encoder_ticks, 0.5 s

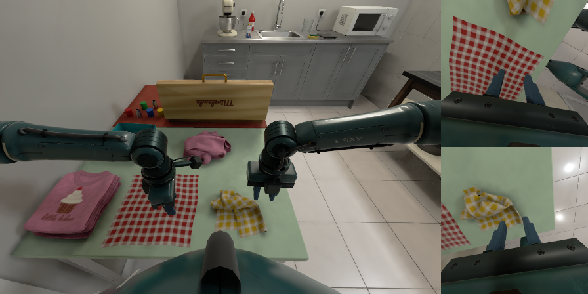R joints 97 37 -112 118 -92 73 -97, 374 -125 914, -1 -1 -100, -6 -100 1, 33. L joints 90 42 -104 123 82 -78 1, 353 135 912, 0 0 -100, -99 -16 0, 40. Torso joints 415. Base. Head 0 43. Camera 112 0 1349, 73 0 -68, 0 -100 0
3155,2466,776,3387,996,2875,950,33,3069,2530,863,3452,2980,1162,2060,40,415,0,0,2048,2047,2538

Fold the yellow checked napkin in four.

3133,2437,752,3425,943,2840,774,33,3066,2529,861,3451,2976,1164,2060,40,417,0,0,2048,2047,2538
